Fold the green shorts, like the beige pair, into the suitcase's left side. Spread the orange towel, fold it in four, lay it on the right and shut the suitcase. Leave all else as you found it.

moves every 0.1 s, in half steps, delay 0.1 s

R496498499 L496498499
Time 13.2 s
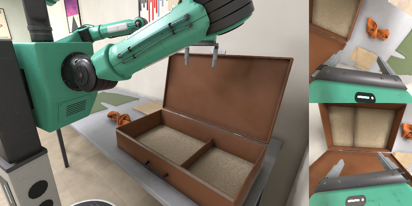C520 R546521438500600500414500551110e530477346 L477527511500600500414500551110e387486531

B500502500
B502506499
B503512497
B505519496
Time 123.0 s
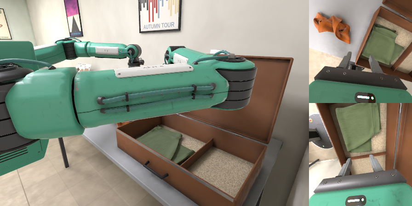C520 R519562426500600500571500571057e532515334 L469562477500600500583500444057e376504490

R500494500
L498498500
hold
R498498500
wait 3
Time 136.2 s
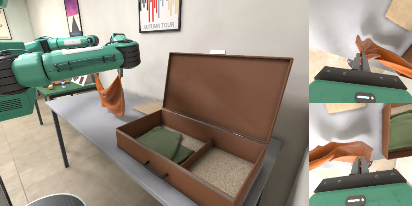C520 R443543509498600498570500429006e467505422 L386544565502600498582497443006e293498570

R496430491e493452496 L479428510504520501500e497472493
R498440491502500498500e491446492 L482436508504518501500
R498448491e491456494 L484446507502514502500
R497460493502500498500 L489458504502512502500
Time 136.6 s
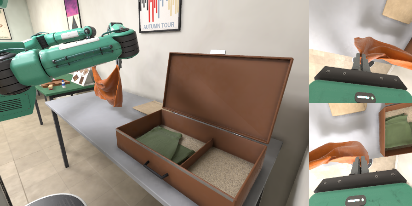C520 R442530508499600499570500429006e466495420 L383530567501600499574499432006e291493569

R499472496 L493472503502508500500
L496484499500504500500
R498494498
R498498498
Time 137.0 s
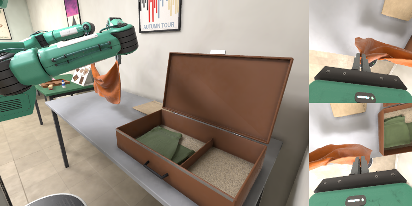C520 R442527508500600500570500429006e465493420 L382527568500600500571499429006e291492568

hold
hold
hold
R501500496
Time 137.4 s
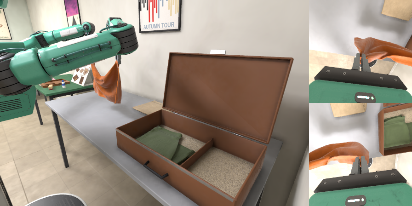C520 R442526508500600500570500429006e465493420 L382527568500600500571500429006e291492568

L499498496
R499500496
hold
hold
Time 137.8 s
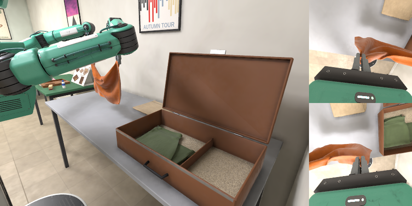C520 R442527507500600500570500429006e466493420 L382527567500600500571500429006e291492568

hold
L501498496
hold
hold
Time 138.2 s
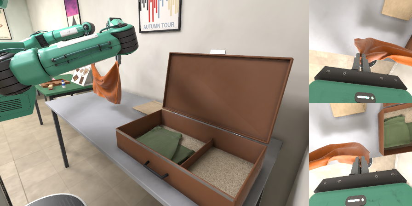C520 R442527507500600500570500429006e466493420 L382527567500600500571500429006e291492568

hold
hold
hold
hold
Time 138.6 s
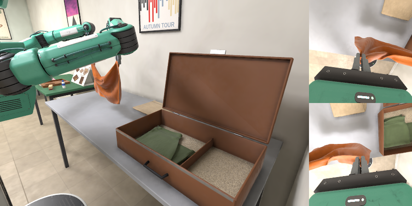C520 R442527507500600500570500429006e466493420 L382527567500600500571500429006e291492568

hold
hold
hold
hold
